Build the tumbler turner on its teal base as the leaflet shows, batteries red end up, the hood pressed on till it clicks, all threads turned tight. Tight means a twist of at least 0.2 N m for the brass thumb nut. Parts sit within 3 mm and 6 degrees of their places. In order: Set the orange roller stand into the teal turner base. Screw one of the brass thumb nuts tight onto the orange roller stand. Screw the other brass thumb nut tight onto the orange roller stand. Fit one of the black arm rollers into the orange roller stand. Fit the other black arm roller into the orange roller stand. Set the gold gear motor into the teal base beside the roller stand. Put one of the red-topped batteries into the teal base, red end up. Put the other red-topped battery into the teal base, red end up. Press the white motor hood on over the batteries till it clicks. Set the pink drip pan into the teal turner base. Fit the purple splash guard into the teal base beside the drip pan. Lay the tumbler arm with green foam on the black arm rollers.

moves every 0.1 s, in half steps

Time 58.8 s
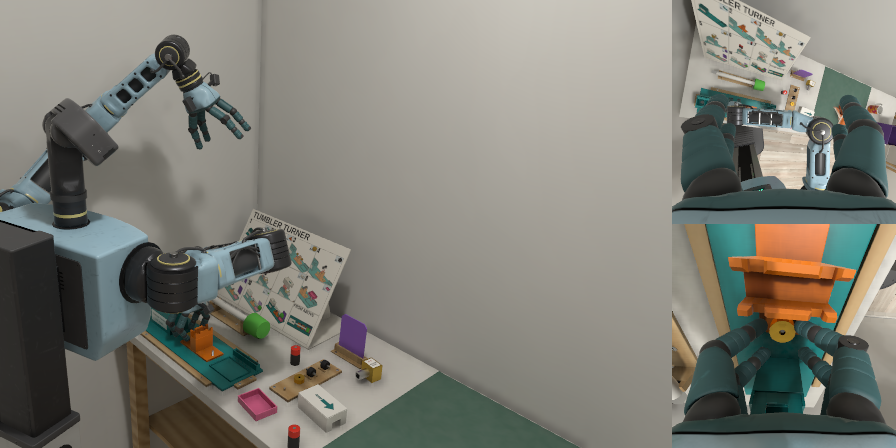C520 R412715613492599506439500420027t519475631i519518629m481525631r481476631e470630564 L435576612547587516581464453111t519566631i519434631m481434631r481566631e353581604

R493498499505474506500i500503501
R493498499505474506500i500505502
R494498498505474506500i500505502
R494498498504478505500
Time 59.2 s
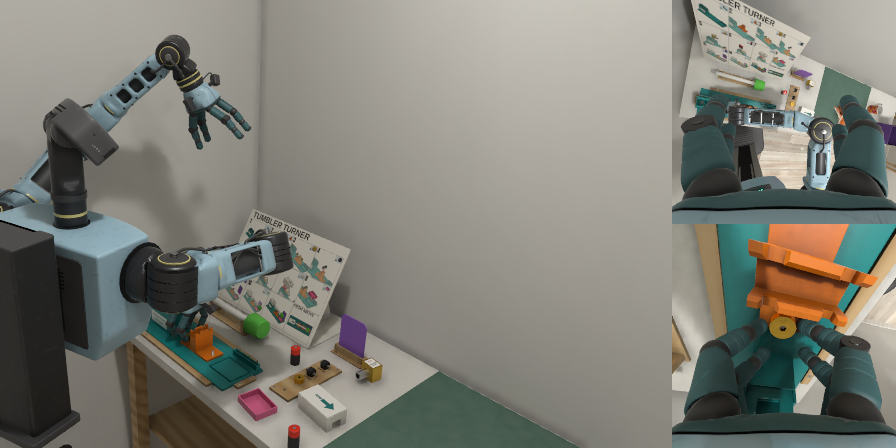C520 R411715613487599508452501413031t519475631i519523630m481525631r481476631e471631563 L435577612547587516581464453111t519566631i519434631m481434631r481566631e353581604

R497500498
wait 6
R500498497
hold
hold
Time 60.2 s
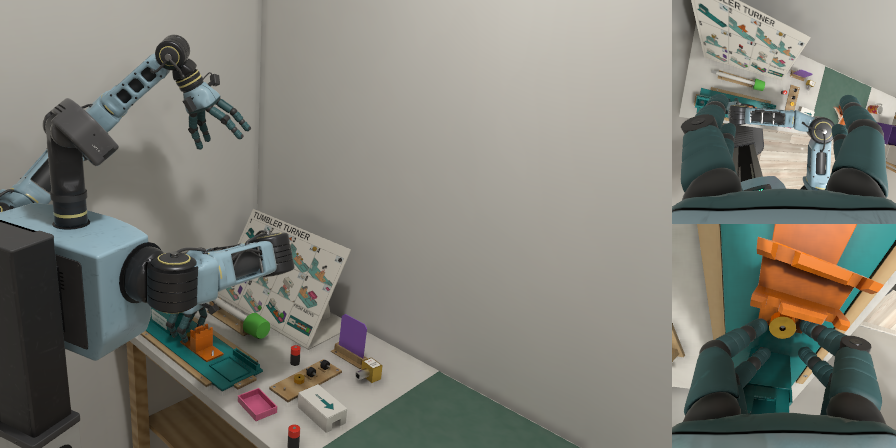C520 R411715613486599507455500411032t519475631i519524631m481525631r481476631e472631563 L435577612547587516581464453111t519566631i519434631m481434631r481566631e353581604

hold
R500500497
R501500498t500506500i500495500m500494500r500506500
Rt500510500i500490500
Rt500505500i500495500m500494500
Rt500500499i500495500m500494500r500506500
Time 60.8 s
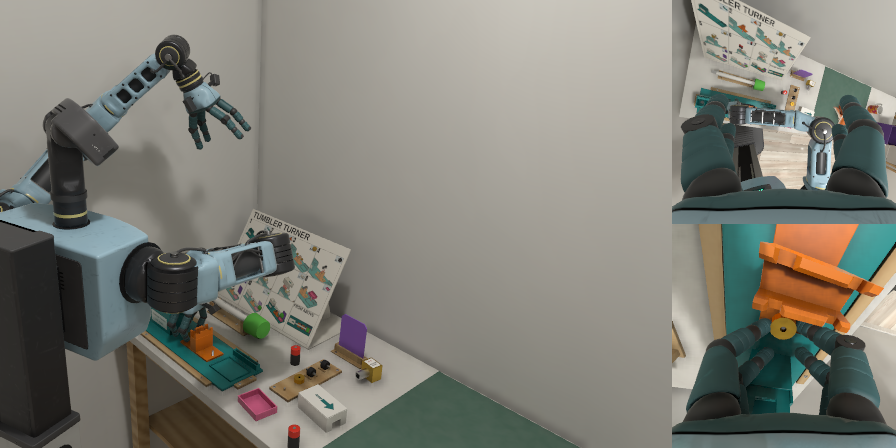C520 R411715613486599507455500411022t519481632i519519631m481520631r481481631e472631563 L435577612547587516581464453111t519566631i519434631m481434631r481566631e353581604

Rt500508497i500490497m500490497r500510497
Rt500522491i500471486m500471486r500528486
R500498497500502500500t500533482i500457470m500459470r500541470
Rt500535478i500454463m500463468r500537468
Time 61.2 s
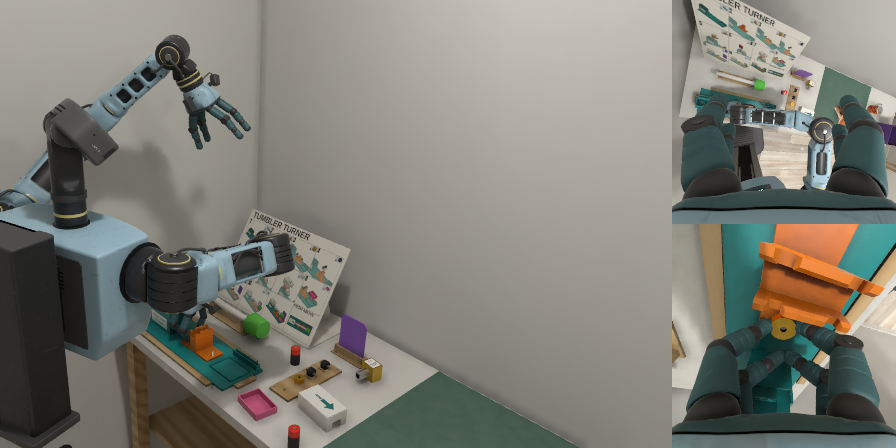C520 R411715613486599507455500411018t519483631i519517631m481505627r481495626e472631563 L435577613547587516581464453111t519566631i519434631m481434631r481566631e353581604

Rt500534480i500454464m500468473r500532473
R498498499500514500500r500532474e499492502
R499498502500526500500i500453463m500468473r500532473
R500498503500536500500
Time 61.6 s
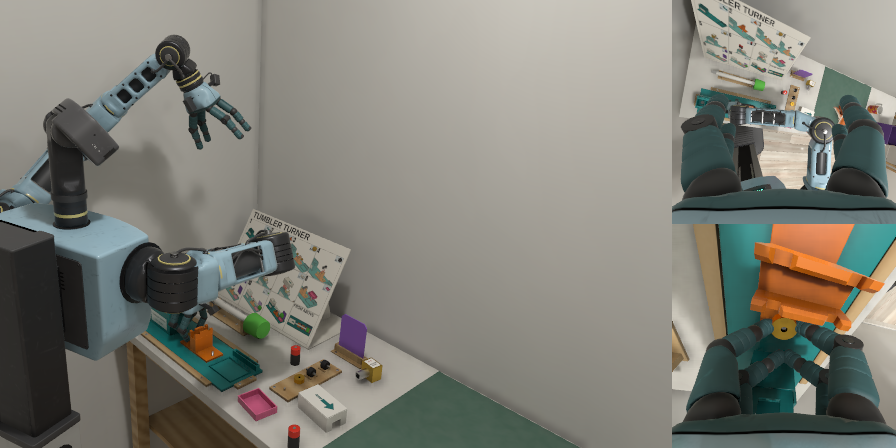C520 R411715613486599508451500413018t519483630i519517631m481504626r481495626e472630563 L435577613547587516581464454111t519566631i519434631m481434631r481566631e353581604

R502498504500542500500
R502498504500544500500
R502498504500544500500
R503498502500544500500
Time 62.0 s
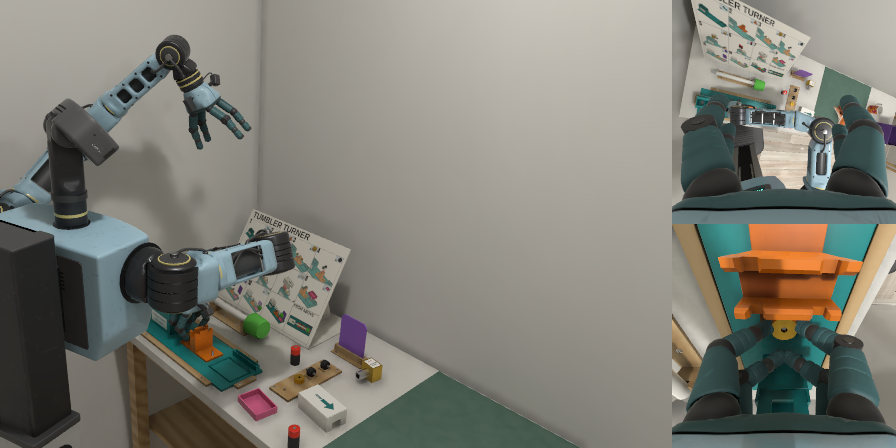C520 R412715614488599510431500428017t518483630i519517631m481504626r481495626e472630563 L435577613547587516581464454111t519566631i519434631m481434631r481566631e353581604

R503498502501544498500
R503498502501544498500
R503498502501542498500
R502498501500532500500
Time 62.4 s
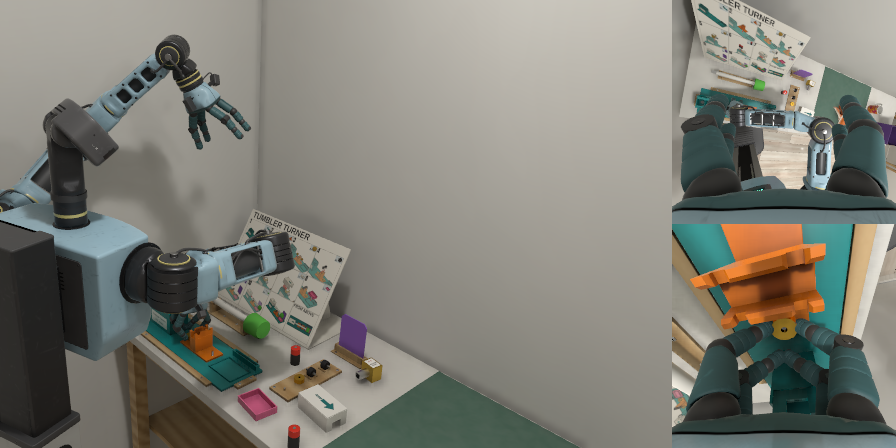C520 R413715614491599513416500446017t518483630i519517631m481504626r481495626e472631563 L435577612547587516581464453111t519566631i519434631m481434631r481566631e353581604

hold
hold
hold
hold
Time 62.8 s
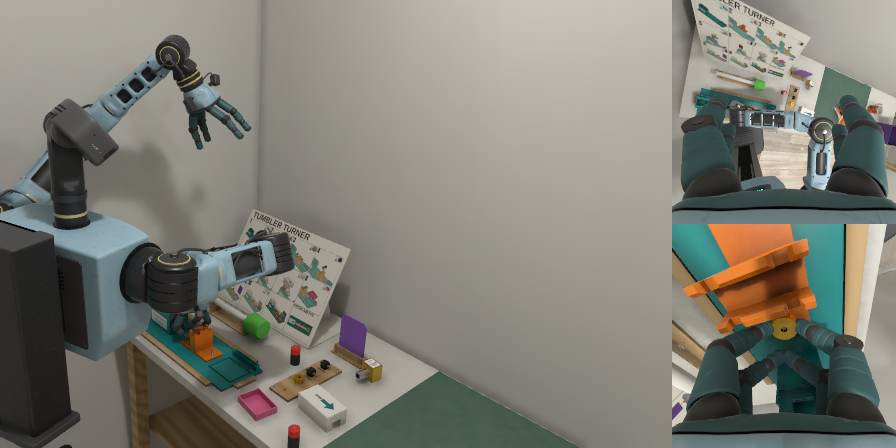C520 R413715615492599514412500452017t517483630i519517631m481504626r481495626e472631563 L435577612547587516581464453111t519566631i519434631m481434631r481566631e353581604

R497498498501490498500t501526487i500461475m500474481r500526481e499490502
R495496496501476498500t500509497i500485494m500490495r500510495
R495496496500466500500t500499500i500501500m500501500r500499500
R494498495500462500500t500497500i500503500m500503500r500497500
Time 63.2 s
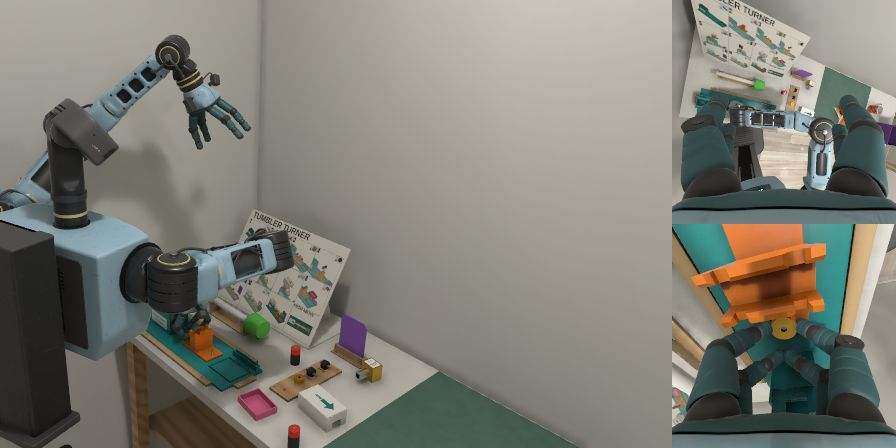C520 R413715614491599513420500440021t517482631i519519631m481506627r481493627e472630563 L435577612547587516581464453111t519566631i519434631m481434631r481566631e353581604

R495498496500466500500t500496500i500505500m500505500r500495500
R495498496500474500500t501493500i500506500m500512502r500488502
Rt501493500i500505500m500514503r500487503
Rt501497501i500502500m500513504r500488504
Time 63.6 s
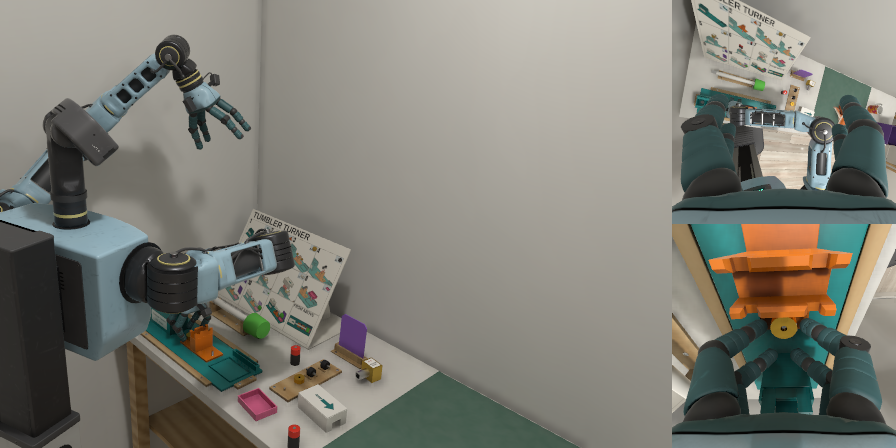C520 R412715614489599511429500430032t518475631i519524631m481515628r481485628e472630563 L435577612547587516581464453111t519566631i519434631m481434631r481566631e353581604

R500500497500498500500r500492503
Rr500495502
Rt500501500m500503501r500497501
Rm500502500r500498500
R498484499
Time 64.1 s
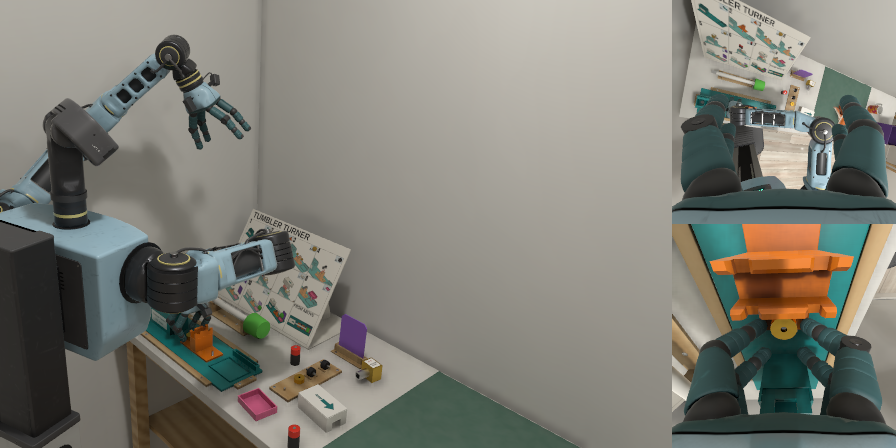C520 R412715614489599511429500429033t518475631i519525631m481524631r481477631e472630563 L435577612547587516581464453111t519566631i519434631m481434631r481566631e353581604

R498460499r500499500
R509430492
R528404481
R549402470500504500500t500498500i500502500m500502500r500497500e550440455
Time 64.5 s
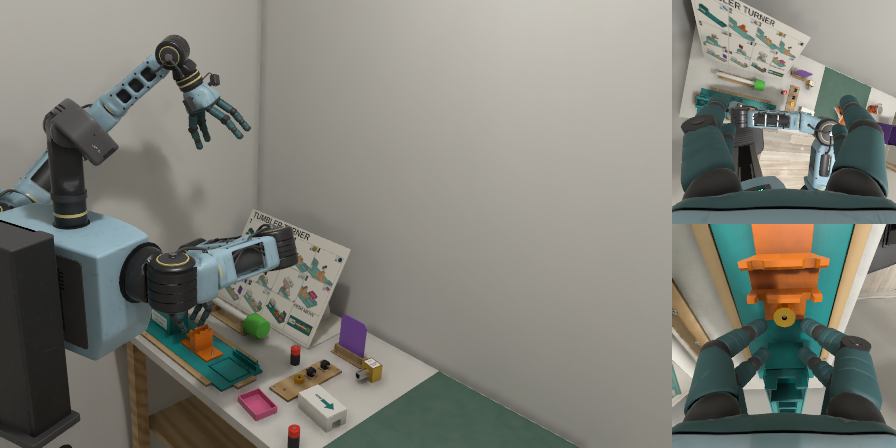C520 R413708613489599511429500430033t518475631i519525631m481524631r481476631e475625561 L435577613547587516581464453111t519566631i519434631m481434631r481566631e353581604

R569418457500510500500e559448440
R570446456498526499500r500498500
R557470463497548500500
R541486473497566500500
